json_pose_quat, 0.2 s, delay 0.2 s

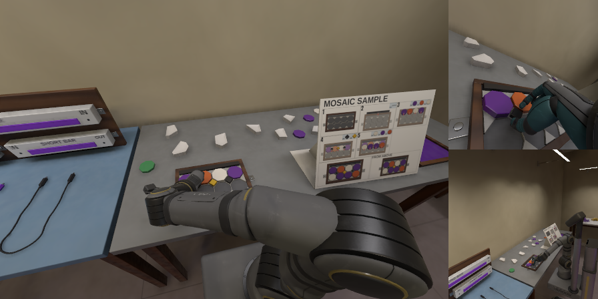R 348 170 877, 34 3 -94, 68 -70 22, 13, tips 12 22 104, 13 57 105, 6 37 54. Base. Head -12 44. Camera 19 142 1345, 71 -15 -69, -21 -98 0
{"arm": {"position": [0.348, 0.170, 0.877], "rotation": [0.054, 0.907, 0.385, 0.163], "gripper": 0.013, "thumb": [0.012, 0.022, 0.104], "index": [0.013, 0.057, 0.105], "middle": [0.006, 0.037, 0.054]}, "base": [0.000, 0.000, 0.000], "head": [-0.211, 0.766]}

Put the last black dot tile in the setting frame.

{"arm": {"position": [0.348, 0.171, 0.883], "rotation": [0.055, 0.907, 0.386, 0.157], "gripper": 0.025, "thumb": [0.013, 0.011, 0.104], "index": [0.013, 0.067, 0.105], "middle": [0.006, 0.037, 0.059]}}
